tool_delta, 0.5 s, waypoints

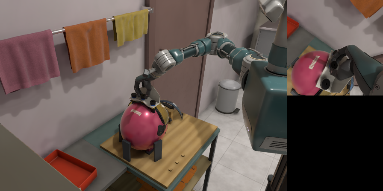R -1 546 954, 1 100 0, -77 0 64, 19, tips 15 30 123, 24 65 124, 6 65 124, -10 40 61, -21 40 55. Base. Camera 1639, 0 50 87, 100 0 0

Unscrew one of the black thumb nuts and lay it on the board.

R500500500499500394484t501520494i498490498m499489497r500501496l500501496 B500500500
